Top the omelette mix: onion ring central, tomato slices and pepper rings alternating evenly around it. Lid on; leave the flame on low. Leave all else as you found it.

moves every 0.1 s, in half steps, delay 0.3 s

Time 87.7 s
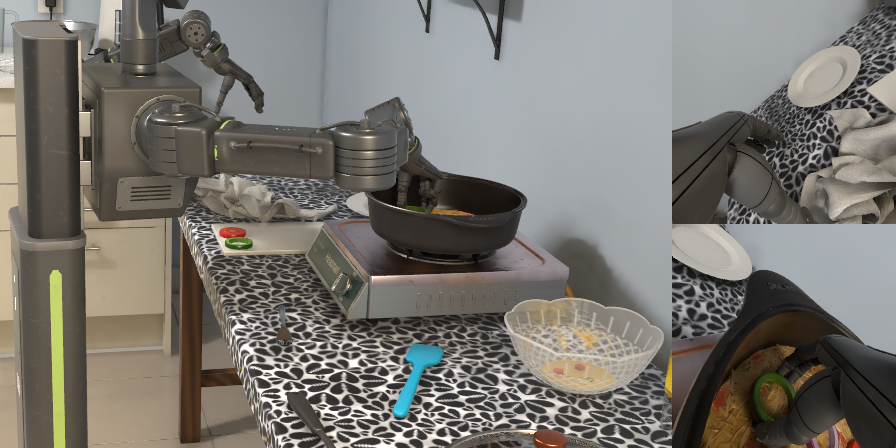C517 R543634733500600500574500567053t513507605i520572606m505572606r492535550l482535545e515590641 L449614844500600500408500462080t513510603i518411604m503410605r489410602l476412586e360602827

R492414500500496500500i500501500l501499503
R482396506500490500500
R454400525500484500500e496442518
R425422541500482500500e496436532
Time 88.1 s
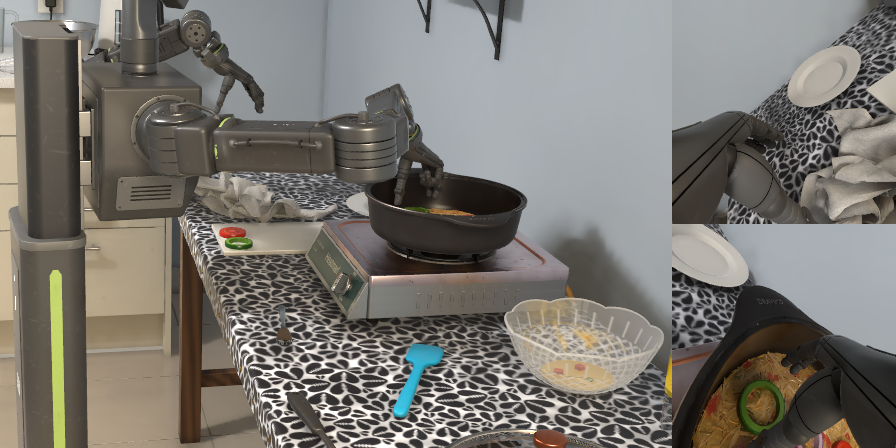C517 R543629733500600500574500567078t513494604i520585605m505585605r492534555l482534548e515587641 L449614844500600500408500462080t513510603i518411604m503410605r489410602l476412586e360602827

R399456555500484500500e499442544
R387480561500486500500e497444554
R383496566500486500500e497448564
R383500566500484500500
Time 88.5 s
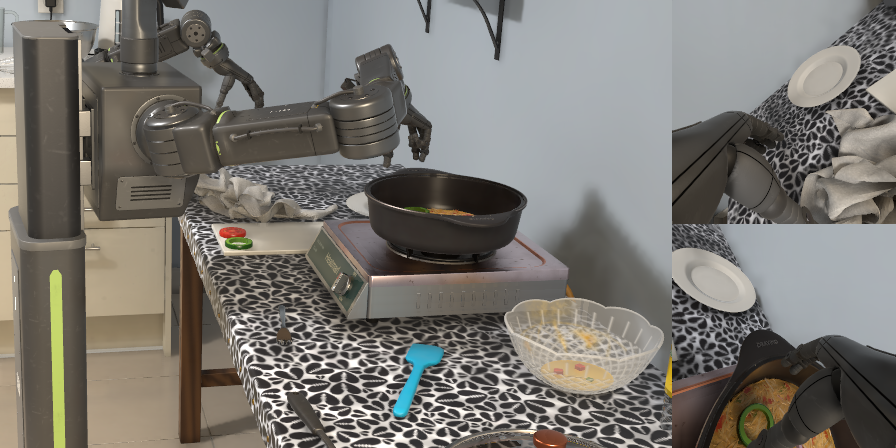C517 R536612737500600500568500573078t513494604i520585605m505585605r492534555l482533550e514578644 L449614844500600500408500462080t513510603i518411604m503410605r489410602l476412586e360602827

R383504566502484500500
R383510564502484502500
R385522559502484502500
R387538557500484502500
